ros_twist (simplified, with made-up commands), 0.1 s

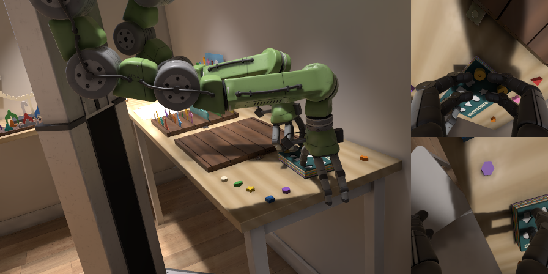R 526 4 0, -1 5 -100, -38 92 5, 126, tips 19 -94 133, 18 94 133, -18 94 133, -18 -94 134. L 436 170 18, 14 -4 -99, 25 97 0, 22, tips 19 19 131, 18 -19 130, -18 -18 130, -18 18 130. Base. Camera 593 -839 454, -36 87 -34, 93 33 -16

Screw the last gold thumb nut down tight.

right_twist: {linear: {x: 0.000, y: 0.000, z: 0.000}, angular: {x: 0.00, y: 0.00, z: 0.00}}
right_gripper: {position: 0.126}
right_thumb: {thumb_x: 0.000, thumb_y: 0.000, thumb_z: 0.000}
right_index: {index_x: 0.000, index_y: 0.000, index_z: 0.000}
right_middle: {middle_x: 0.000, middle_y: 0.000, middle_z: 0.000}
right_ring: {ring_x: 0.000, ring_y: 0.000, ring_z: 0.000}
left_twist: {linear: {x: -0.005, y: 0.047, z: -0.002}, angular: {x: 0.03, y: 0.01, z: 2.18}}
left_gripper: {position: 0.022}
left_thumb: {thumb_x: 0.000, thumb_y: 0.000, thumb_z: 0.000}
left_index: {index_x: 0.000, index_y: 0.000, index_z: 0.000}
left_middle: {middle_x: 0.000, middle_y: 0.000, middle_z: 0.000}
left_ring: {ring_x: 0.000, ring_y: 0.000, ring_z: 0.000}
cmd_vel: {linear: {x: 0.000, y: 0.000}, angular: {z: 0.00}}
